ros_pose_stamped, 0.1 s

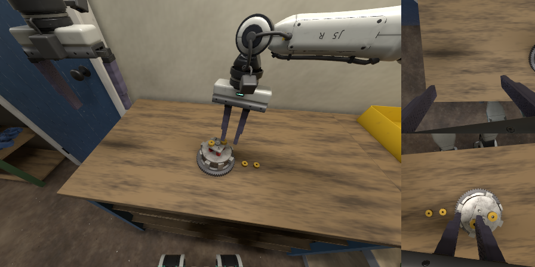R 433 -92 146, -11 5 -99, 36 93 0, 28. L 463 270 252, 0 0 -100, 0 -100 0, 128. Base. Head 0 46. Camera 151 0 456, 70 0 -72, 0 -100 0
right_pose: {position: {x: 0.4333, y: -0.0916, z: 0.1463}, orientation: {x: -0.184, y: -0.981, z: -0.013, w: 0.057}}
right_gripper: {position: 0.0285}
left_pose: {position: {x: 0.4629, y: 0.2696, z: 0.2517}, orientation: {x: -1.000, y: 0.000, z: 0.000, w: 0.000}}
left_gripper: {position: 0.1280}
base: {forward: 0.0000, left: 0.0000, turn_left: 0.000}
head: {pan: -0.001, tilt: 0.799}

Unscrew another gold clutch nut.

right_pose: {position: {x: 0.4377, y: -0.0689, z: 0.1462}, orientation: {x: -0.422, y: -0.903, z: -0.034, w: 0.066}}
left_pose: {position: {x: 0.4631, y: 0.2693, z: 0.2517}, orientation: {x: -1.000, y: 0.000, z: 0.000, w: 0.000}}
head: {pan: -0.001, tilt: 0.796}
